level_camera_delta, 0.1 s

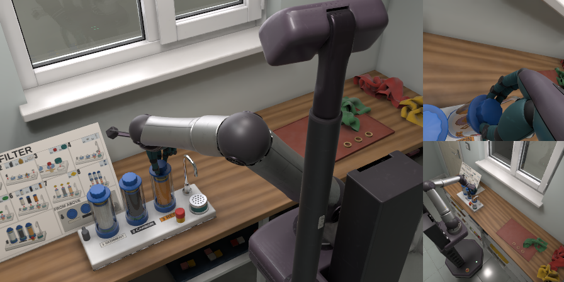R -187 863 1021, -1 100 0, 18 0 98, 35, tips 14 19 124, 23 69 125, 6 69 125, -10 41 57, -21 40 52. Base. Camera 1868, -2 61 79, 100 4 0

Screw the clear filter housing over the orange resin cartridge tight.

R500503499500572500485t502515497i499494499m499490497r500501499l500501499 B500500500
